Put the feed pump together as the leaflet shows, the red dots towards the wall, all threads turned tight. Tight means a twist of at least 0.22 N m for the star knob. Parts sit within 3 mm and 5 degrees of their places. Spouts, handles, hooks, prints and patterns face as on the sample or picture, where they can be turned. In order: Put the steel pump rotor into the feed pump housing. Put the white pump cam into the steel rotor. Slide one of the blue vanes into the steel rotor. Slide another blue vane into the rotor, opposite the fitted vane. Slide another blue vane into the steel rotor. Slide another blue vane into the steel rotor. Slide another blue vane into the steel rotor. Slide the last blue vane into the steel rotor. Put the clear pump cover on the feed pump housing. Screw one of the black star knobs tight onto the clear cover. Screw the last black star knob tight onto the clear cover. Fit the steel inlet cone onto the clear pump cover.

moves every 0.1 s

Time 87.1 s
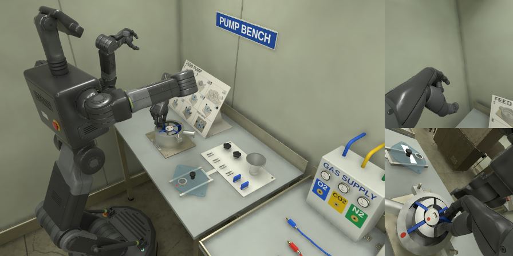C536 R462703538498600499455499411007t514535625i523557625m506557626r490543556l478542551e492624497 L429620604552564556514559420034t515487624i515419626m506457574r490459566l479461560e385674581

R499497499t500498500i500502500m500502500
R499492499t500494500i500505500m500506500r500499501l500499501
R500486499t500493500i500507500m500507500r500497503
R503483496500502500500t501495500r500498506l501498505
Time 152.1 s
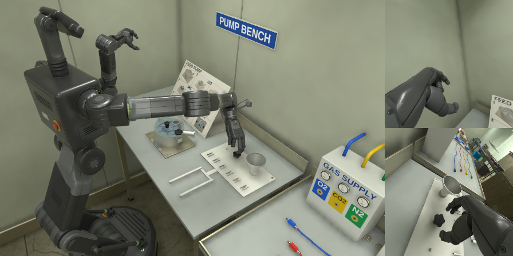C536 R553709500498600500533501406052t515513624i524581626m506581625r490540566l479540559e503629466 L429620604552564557514559420034t515487624i515419626m506457574r490459566l479461560e385674582

R501517501
hold
hold
hold
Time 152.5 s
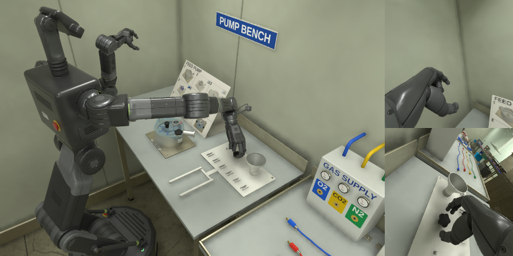C536 R554714500499600500534501406052t515513624i524581626m506581625r490540566l479540559e503631467 L429620604552564557514559420034t515487624i515419626m506457574r490459566l479461560e385674582

hold
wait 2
R499502498500505499500t500503500i500497500m500497500
R500505497500509499500t500505500i500495500m500495500
R500507497500508499500i500494500m500495500
